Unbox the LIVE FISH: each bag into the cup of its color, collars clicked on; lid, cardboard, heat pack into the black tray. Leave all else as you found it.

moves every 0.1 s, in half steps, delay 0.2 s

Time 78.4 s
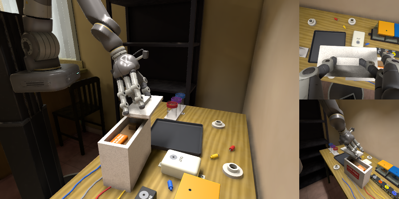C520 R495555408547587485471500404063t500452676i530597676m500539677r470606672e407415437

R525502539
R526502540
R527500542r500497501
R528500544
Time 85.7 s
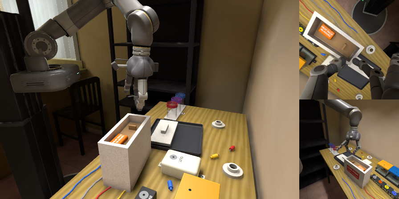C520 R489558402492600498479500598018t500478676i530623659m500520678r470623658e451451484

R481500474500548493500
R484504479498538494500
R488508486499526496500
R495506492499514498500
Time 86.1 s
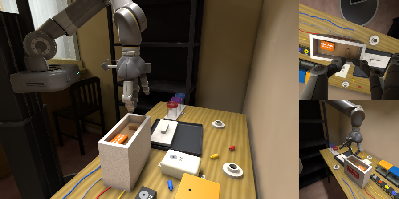C520 R485557396499600500520500598018t500478676i530623659m500520678r470623658e452449480

hold
hold
R501518504e509514503
R502538503e518524502
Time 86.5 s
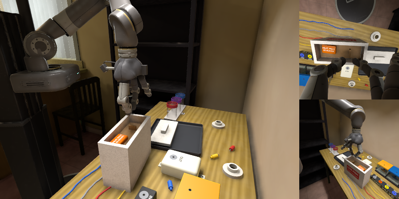C520 R484558394500600500529500596018t500478676i530623659m500520678r470623658e452449479

R502550503
R502554503
R501552502
R500548500
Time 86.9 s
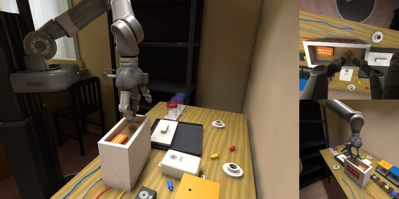C520 R484567395500600500529500596018t500478676i530623659m500520678r470623658e455453479

R500538500
R500526500
R500512500
Rt500499500
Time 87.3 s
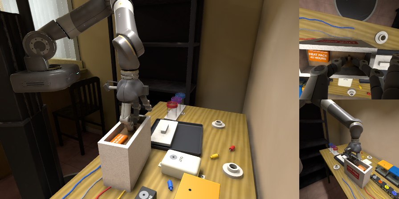C520 R484577395500600500529500596018t500478676i530623659m500520678r470623658e460458478

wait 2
R501502502t500504500i500502498m500495500
R500498500
hold
Rt500504500m500495500
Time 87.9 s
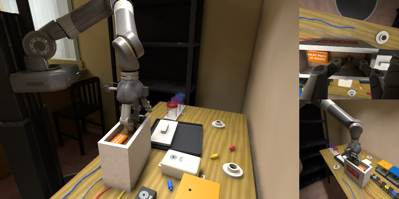C520 R484577395500600500529500596017t500479675i530623659m500519678r470623658e460459478

Rt500504500m500495500
Rt500504500m500495500
Rt500504500m500499500
Rt500502499i500502498m500495498r500501499
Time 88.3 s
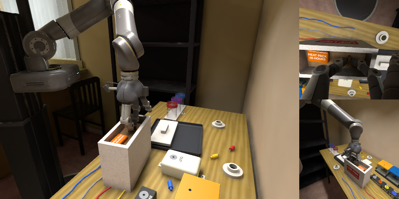C520 R484577395500600500529500596006t500484675i530622659m500513678r470623658e460459477

Rt500507497i500499501m500487494r500498502
R501498502t500511495i500495504m500480491r500494505
R500482500i500492506m500480490r500491507
R500464500t500512495i500491507m500480491r500490508
R498440501i500492506r500493505
R501422502i500492505r500497502e470466512
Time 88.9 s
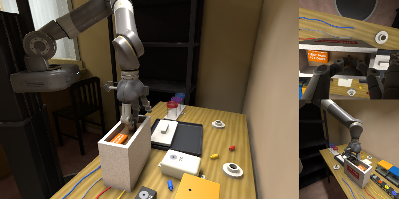C520 R484575395500600500529500596002t500485675i530617663m500511678r470617664e459458478

R505410504i500494504r500498501e465464516
R515412512i500495503r500497502
R542440532t500513494i500494503r500496502
R567474552i500495503r500496503
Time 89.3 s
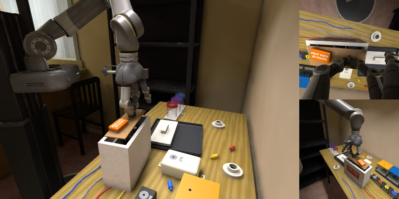C520 R485559396501600500529500596002t500485675i530607670m500510677r470609669e453450480

R581500562
R582514564i500495502r500497502
R579518563i500497501m500481492r500502499
R581520562
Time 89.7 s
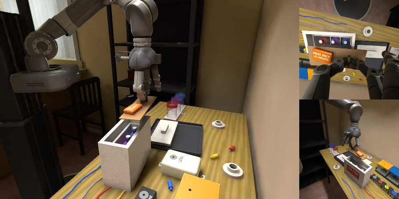C520 R498551406500600500529500596002t500485675i530603673m500510677r470606672e449449485

R581520562i500496501r500503498
R579520563
R578518561
R580518560
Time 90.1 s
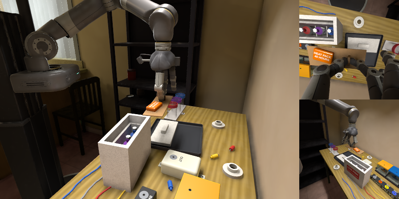C520 R516556419500600500529500596002t500485675i530598675m500510678r470607671e452455488

R580520560i500499501r500498501
R578522561
R575530561
R571544554r500498501
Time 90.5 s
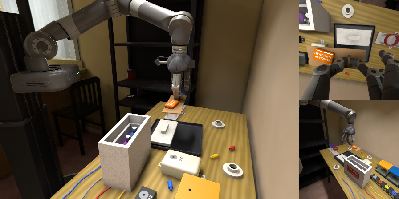C520 R533560433499600500529500596002t500485675i530595676m500510678r470606671e457462489

R558566541
R541582530r500497501e527568501
R524594518
R509600506r500497501
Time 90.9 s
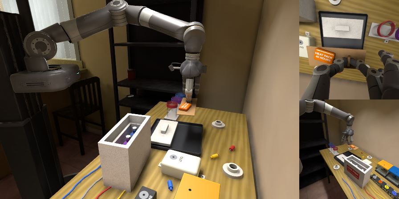C520 R548570445499600500529501596002t500485675i530594677m500510678r470603673e463474487

R502600499r500496502
R501596497r500495502
R499586498
R499572498r500496501
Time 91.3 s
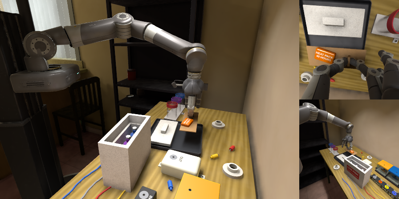C520 R552592448499600500529500596002t500485675i530594677m500510678r470600674e468488487

R499552498
R499536498
R500518500
hold
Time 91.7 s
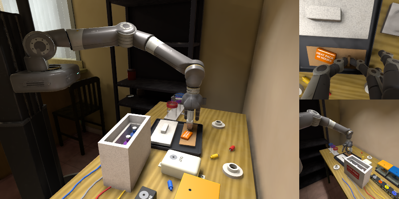C520 R552608447500600500529500596002t500485675i530594677m500510678r470594676e470498485

R500500500
hold
Rt500510496m500486494
Rt500503499m500495498
R500496500t500499500m500501500
R498476501t500498500m500502500
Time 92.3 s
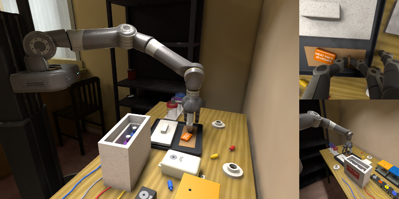C520 R552610447500600500529500596002t500485675i530594677m500511678r470594676e470499485

R496452498t500497500m500503500
R488430489502500499500t500496500m500504500
R475418476t500489500i500515492m500512500r500514493
R457416459506500498500t500491500i500517491r500517491
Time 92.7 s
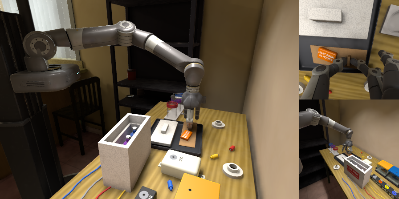C520 R551603447500600500529500596008t500482676i530594677m500514678r470594676e470496486

R438422445509500499500t500494500i500521487m500507500r500521488
R425434432509502499500i500516489r500515490
R421446427511502498500i500514490r500512491e484436482
R418452425512500500500i500509493r500509493
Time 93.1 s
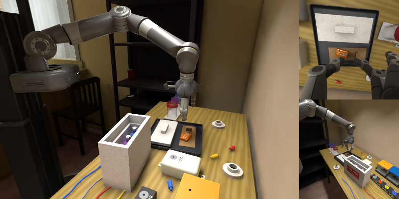C520 R540585437502600505529494596026t500474676i530612667m500524678r470613666e465479487

R416452423512500500500i500505495r500507495
R416452423509500499500
R418452425509500499500i500502498
R419452427511500498500
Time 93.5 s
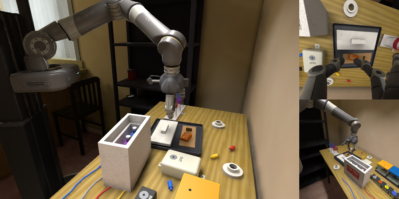C520 R522574421505599514529486595026t500474676i530623658m500524678r470625657e462465481

R419452424511500498500r500502498e488458446
R416450423512500500500r500502498e490464444
R419452427512500500500
R421458427509500499500
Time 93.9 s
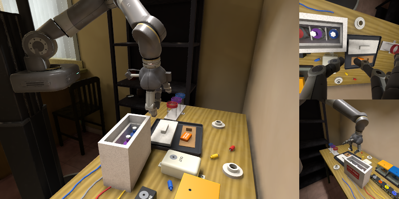C520 R504564405508597521528477593026t500474676i530625656m500524678r470623658e458453470

R424466430509500499500
R435486440509500499500r500503497
R448508453507500500500
R470528472
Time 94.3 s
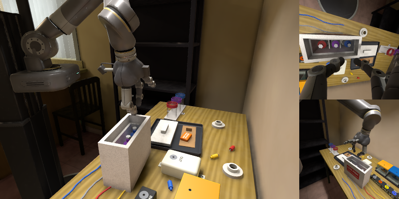C520 R487555390510595529528470591026t500474676i530625656m500524678r470623659e456446457

R488534489
R497524499500500500500
R500508500
hold
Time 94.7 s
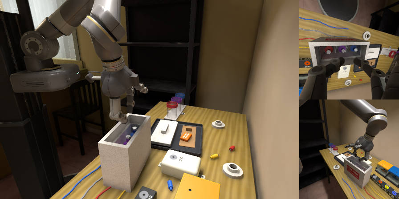C520 R481561384509595531528467590026t500474676i530625656m500524678r470622659e458448448

hold
R498520501
R498544501
R499558503e526538495
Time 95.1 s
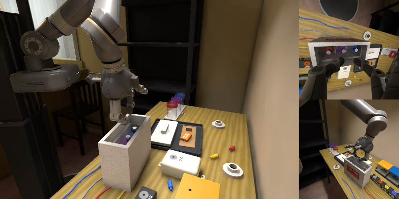C520 R481561384510595531527467590026t500474676i530625656m500524678r470622659e458449448

R499562503
R499560503
R500556500
R500544500
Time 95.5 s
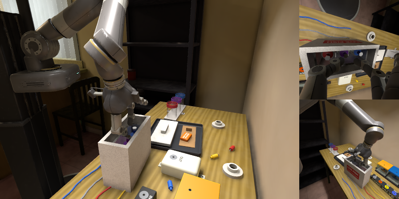C520 R481574385509594531528467590026t500474676i530625656m500524678r470622659e463456447

R500530500
R498514501
hold
hold
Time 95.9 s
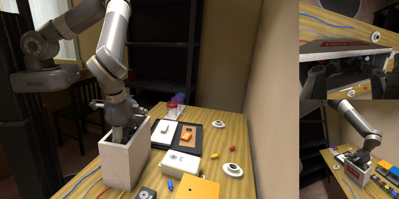C520 R481583385509594531528467590026t500474676i530625656m500524678r470622659e466462444

hold
Rt500505500m500495500r500502498
R500500500
R500502500t500505500m500495500
Rt500505500m500495500r500503497
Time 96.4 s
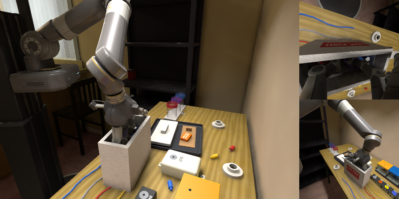C520 R481583385510595531527467590023t500476676i530625656m500522678r470622660e466462445

Rt500505500m500495500
Rt500505500m500495500
Rt500501500i500499501m500497499
Rt500504498i500496504m500492496r500501499
Rt500507496i500493506m500487494r500497502
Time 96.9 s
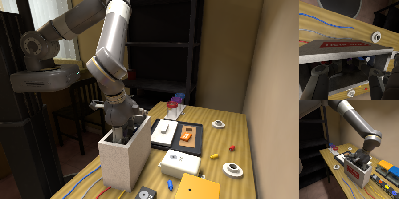C520 R481583385510595531527467590013t500481676i530625656m500518679r470621660e467462444

Rt500508496i500493506m500487494r500493505
Rt500509496i500492506m500487495r500492506
Rt500509497i500492506r500492506
Ri500492506r500492506
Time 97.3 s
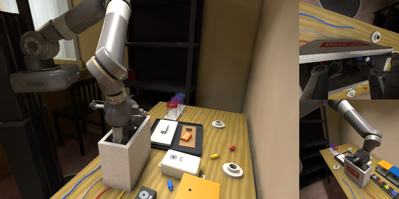C520 R481583385510594531527467590011t500481675i530619662m500516677r470617663e466462444

Rt500508497i500492506
R499492498495500503500
R499474498492500503500
R499452498489500505500i500492505r500494504
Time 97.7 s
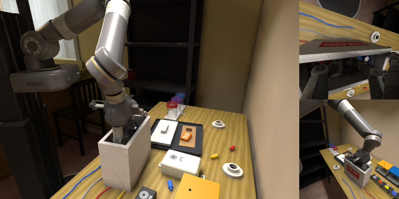C520 R481583385510594532527466590011t500481675i530616664m500516678r470615665e466462444

R500426500489500505500i500492505e478464550
R502404503489500505500i500492505e467454552
R501390502491500504500i500492505e458444546
R499382503494500502500e455442537
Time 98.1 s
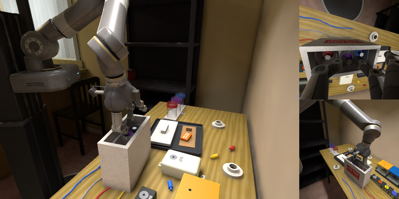C520 R481570385508597525528474592011t500481675i530606671m500515677r470604673e463456451

R502382503
R513392523
R526408550
R539440577
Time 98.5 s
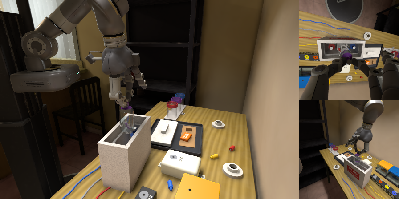C520 R481544386507598520528478593011t500481675i530600675m500515677r470603673e453443460

R547478598
R553506606
R554516605e484510563
R554518605500500500500
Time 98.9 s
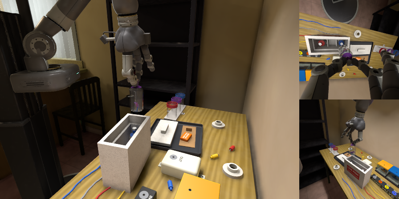C520 R490534404507598520528478593011t500481675i530599675m500515677r470603673e442436471

R553520606
R553520606
R552518605
R553518606
